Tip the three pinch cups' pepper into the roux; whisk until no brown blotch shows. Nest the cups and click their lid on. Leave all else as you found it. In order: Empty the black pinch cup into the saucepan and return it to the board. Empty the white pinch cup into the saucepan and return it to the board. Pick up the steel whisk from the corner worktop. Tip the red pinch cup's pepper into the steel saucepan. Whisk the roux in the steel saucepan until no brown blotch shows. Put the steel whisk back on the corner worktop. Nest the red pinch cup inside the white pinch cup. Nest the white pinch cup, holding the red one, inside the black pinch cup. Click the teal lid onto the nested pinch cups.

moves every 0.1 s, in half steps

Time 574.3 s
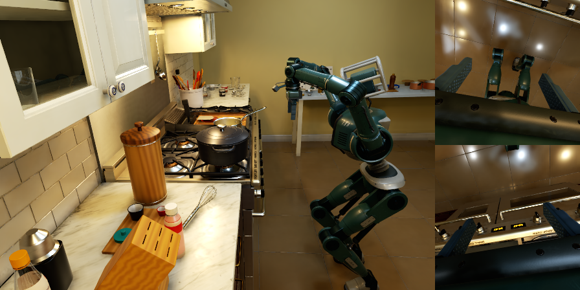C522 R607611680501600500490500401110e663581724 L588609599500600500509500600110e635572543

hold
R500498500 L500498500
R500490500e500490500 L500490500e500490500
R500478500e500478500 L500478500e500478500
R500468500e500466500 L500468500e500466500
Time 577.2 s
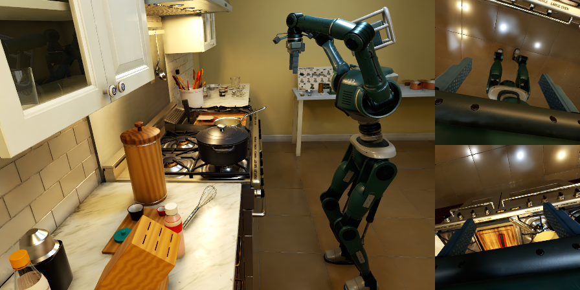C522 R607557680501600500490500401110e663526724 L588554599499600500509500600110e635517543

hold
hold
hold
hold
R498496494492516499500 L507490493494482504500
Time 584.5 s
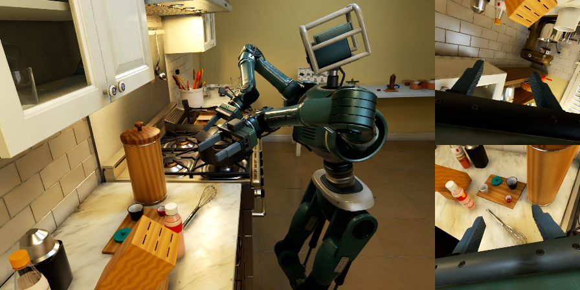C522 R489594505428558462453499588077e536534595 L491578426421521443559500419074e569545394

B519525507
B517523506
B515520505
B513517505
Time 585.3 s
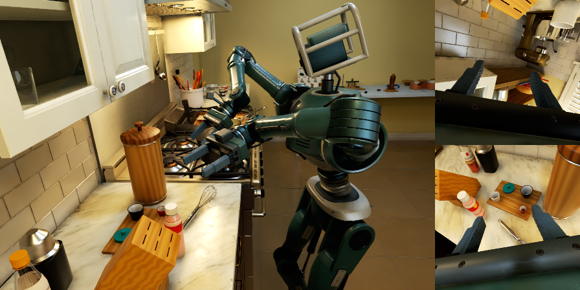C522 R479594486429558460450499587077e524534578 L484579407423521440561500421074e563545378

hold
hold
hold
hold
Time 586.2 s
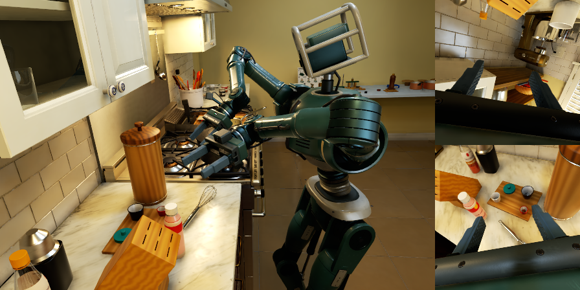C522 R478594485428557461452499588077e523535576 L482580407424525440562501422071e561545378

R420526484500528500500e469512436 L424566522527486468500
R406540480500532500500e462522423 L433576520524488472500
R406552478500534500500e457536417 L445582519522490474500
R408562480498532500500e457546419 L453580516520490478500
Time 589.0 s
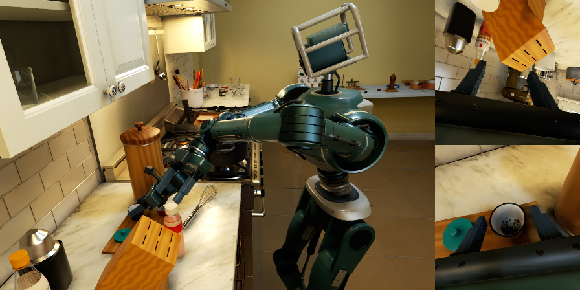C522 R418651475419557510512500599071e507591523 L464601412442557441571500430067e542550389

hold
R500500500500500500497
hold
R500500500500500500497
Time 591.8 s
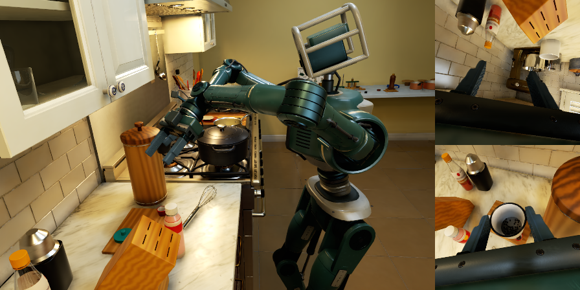C522 R452588482429557459449500586057e513547573 L459574419443558441572500430067e544540396

R578432540500450498500e553488602 L443462569
R572444540500450500500e550504594 L442510573
R568458541500450500500 L447554569
R560470541500452500500 L456586556
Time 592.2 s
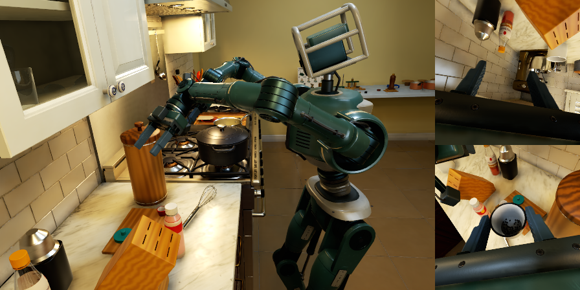C522 R467577491448557437423500564057e524547592 L448578433443558441572500430067e533541412

R551480540500454500500 L465596543
R543492541500454500500 L473602532
R538502541500454500500 L478608528
R530512544502450498500 L484612521
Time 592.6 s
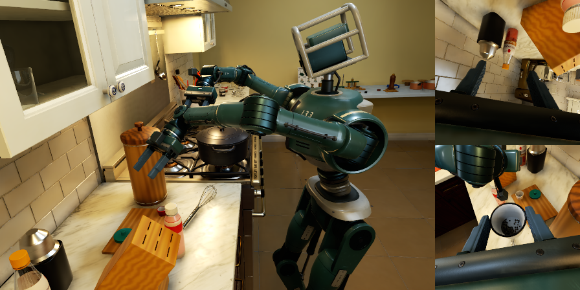C522 R476575499470557423407500536057e528557604 L442599440443557441572500430067e525552419

R520520545502448498500 L487610517
R507532542500444500500 L491610513e478552520
R495542539498444500500 L493614511e480556522
R485542531500452500500 L495614508e482562520
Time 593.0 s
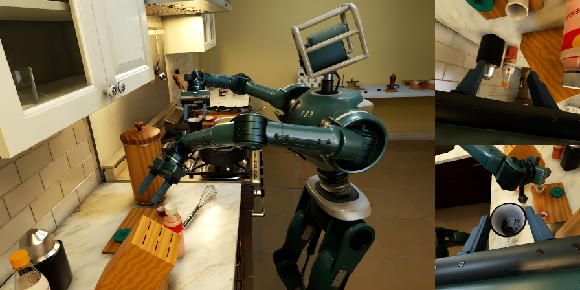C522 R477582508502557418400501498057e526568606 L440623443443557441571500430067e520563423

R482534522500464500500 L498610504e485564515
R489520509500478502500 L500588502e489550515
L500564502
L500534502
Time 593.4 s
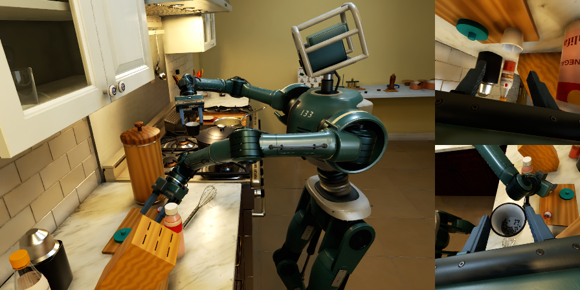C522 R475586510513557419401500484057e522571603 L440639443443557441571500430067e518574427

hold
hold
hold
hold
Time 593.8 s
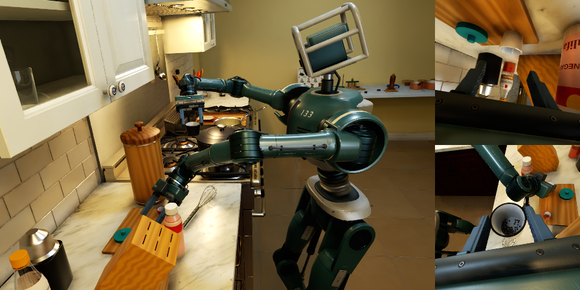C522 R475586510513557419401500484057e522571603 L440640443443557441571500430067e517575427

hold
L489522487500500500497
L480544474
L475556468500500500497
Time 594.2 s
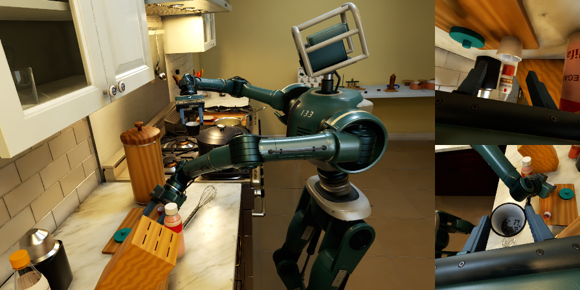C522 R475586510513557419401500485057e522571603 L437646439443557441571500430062e517579427

L476546474
L485530483
L493514491
L498504496
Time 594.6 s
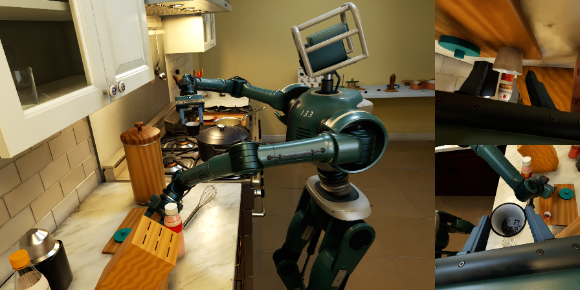C522 R475586510513557419401500485057e522571603 L434651436442557441571500430062e517584428

hold
hold
L500500500500500500497
hold
L500500500500500500497
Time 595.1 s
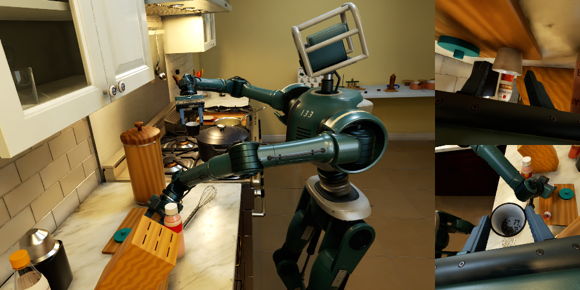C522 R475586510513557419401500485057e522571603 L434651436442557441571500430059e517584428

hold
L500500500500500500497
hold
L500500500500500500497
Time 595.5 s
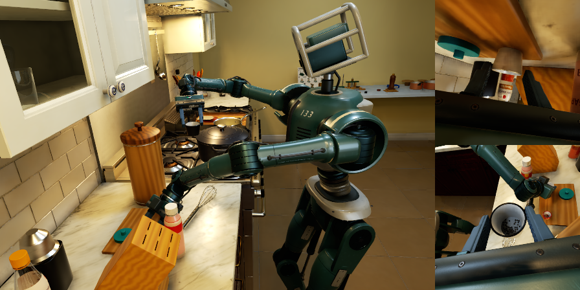C522 R475586510513557419401500485057e522571603 L434651436442557441571500430053e517584428

hold
L500500500500500500497
hold
L500500500500500500497
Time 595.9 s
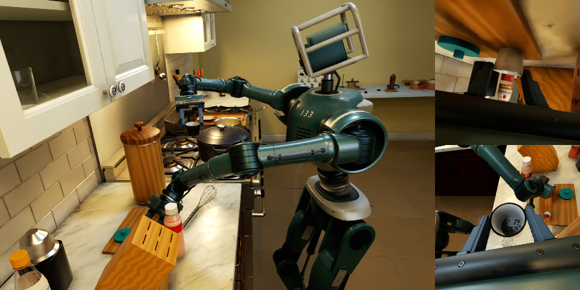C522 R475586510513557419401500485057e522571603 L434651436442557441571500430047e517584428

hold
hold
L500486500500500500495
L500468500
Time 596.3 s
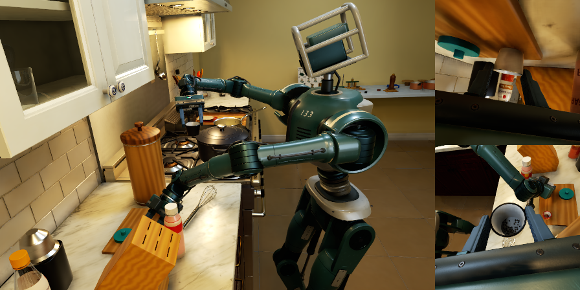C522 R475586510513557419401500485057e522571603 L434650436442557441571500430046e517584427

L500442500
L500424502
L500406502
L500396502
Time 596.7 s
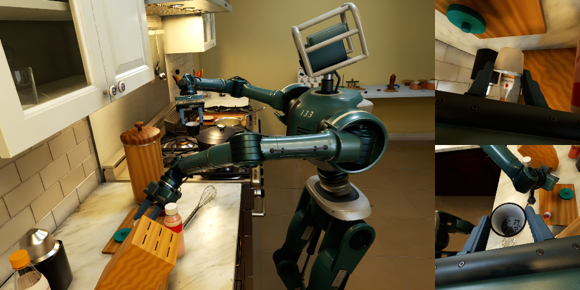C522 R475586510513557419401500485057e522571603 L434636436442557442571500430046e518575424

L504390504e513432489
L506392503e515432493
L508392505
L513392509
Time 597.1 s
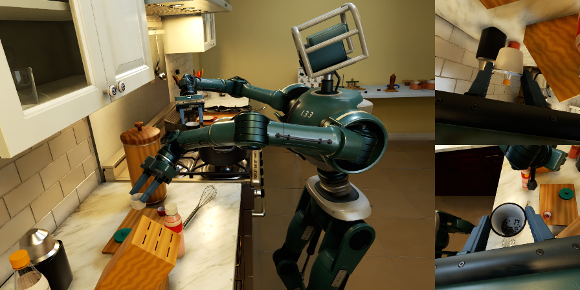C522 R475586510513557419401500485057e522571603 L436613437442557441571500430046e521561422

L517394511
L521394512
L528398518
L536400523500504500500
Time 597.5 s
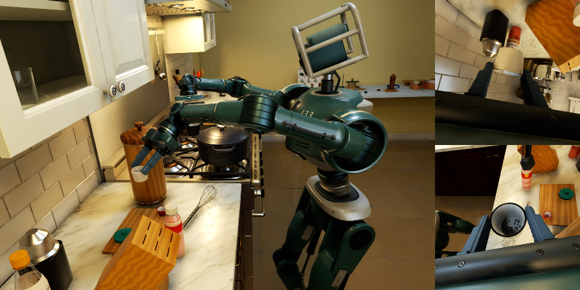C522 R475586510513557419401500484057e522571603 L440591440442557442571500430046e525550421

L547408532500514500500
L556424542500528500500
L564466549500540500500
L567512553500548500500e535480443
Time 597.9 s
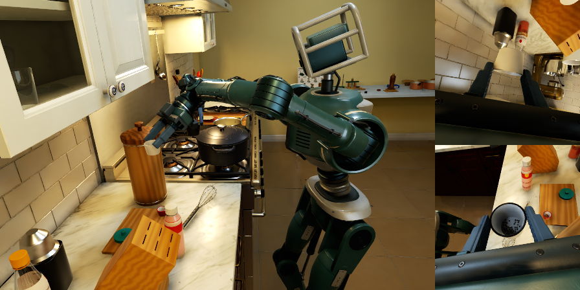C522 R475586510513557419401500484057e522571603 L452577449433557453557500418046e533541414

L554558544500546500500e522504446
L535584531502540500500e506524453
L518588519502530500500e497532466
L507566509500518500500
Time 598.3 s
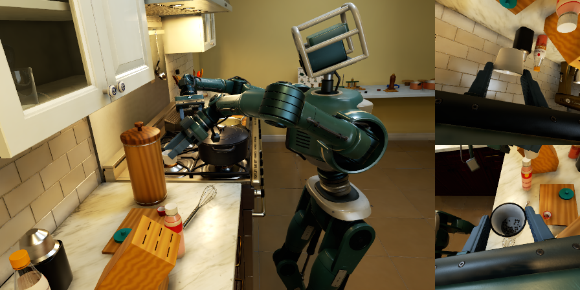C522 R475586510513557419401500485057e522571603 L460591455422557474532500405046e535543405

L502534506500510498500
hold
L500500500
hold
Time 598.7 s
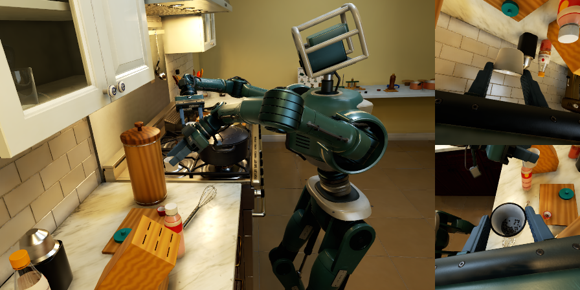C522 R475586510513557419401500485057e522571603 L460596456422558477528500404046e535545404

hold
hold
hold
B499499499
B497494492
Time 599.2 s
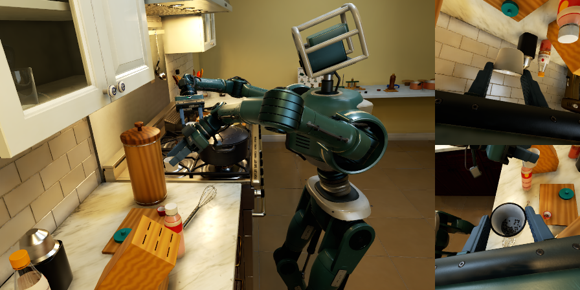C522 R475586510513557419401500485057e522571603 L460596456422558477528500404046e535545404

B492486480
B488477468
B484472461
B484471460
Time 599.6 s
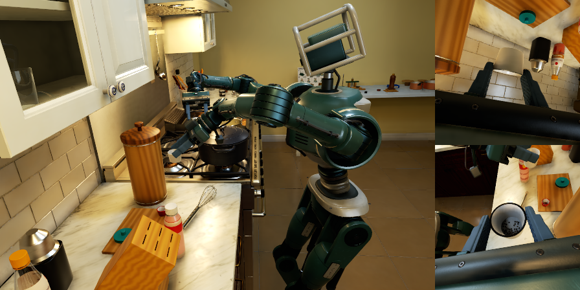C522 R480586528506557418400500492057e534571617 L461596476420558483520500402046e531545418

B485473463
B489479471
B493487482
B497495492
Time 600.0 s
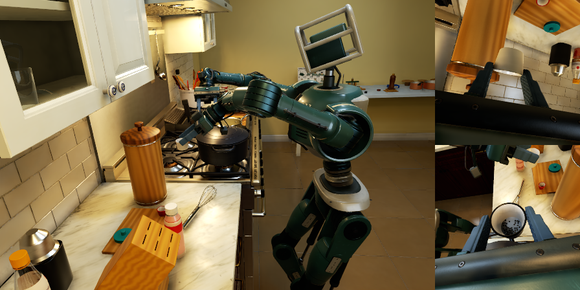C522 R487586549499557418400500501057e549571632 L464595498419558490512499401046e529545434

B498493491
B496486481
B494476469
B492471462
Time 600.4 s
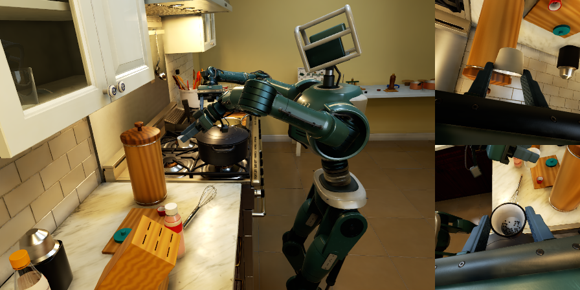C522 R490586559495558418400500506057e557571640 L464596509419558495507500400046e526545442

B491469460
B491472463
B493478471
B496486482
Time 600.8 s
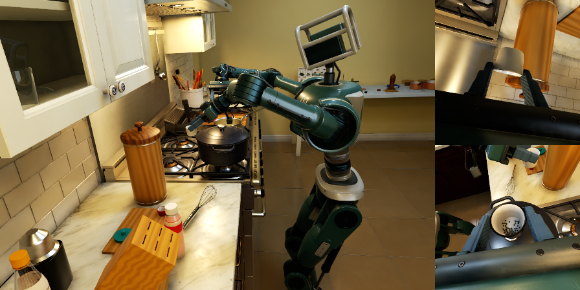C522 R500586583486557419401500517057e574571656 L469595537418558503496499400046e523545463

B499493491
B500494491
B500488483
B500478472
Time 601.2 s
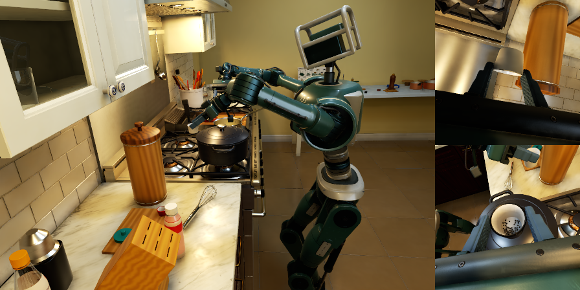C522 R503586589484558420402500520057e580571661 L470596544419558506493500400046e522545470

B500471465
B499469462
B499471464
B499476470
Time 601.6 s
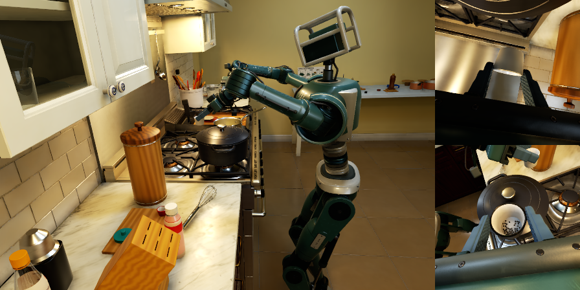C522 R512586614475557422405500530057e597571675 L476596572420558514482499402046e519545491

B500483479
B500492489
B501495492
B503489485
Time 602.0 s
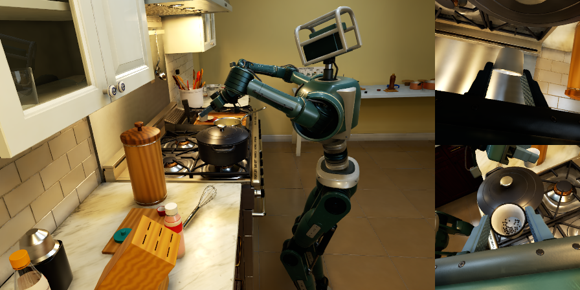C522 R517586623472557423406500534057e604571681 L478596583420558518478500402046e518545501

B505480474
B506473465
B506470460
B506471461
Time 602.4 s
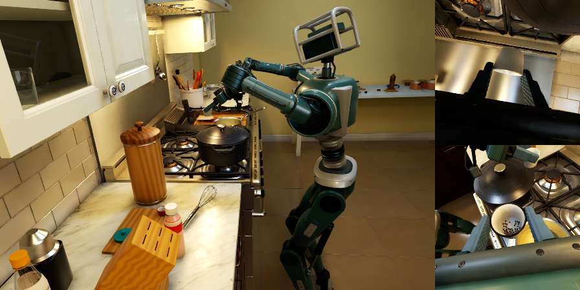C522 R526586642465557426410500543057e618571692 L484596606422558525469500405046e516545520

B505476468
B504483478
B502492489
hold
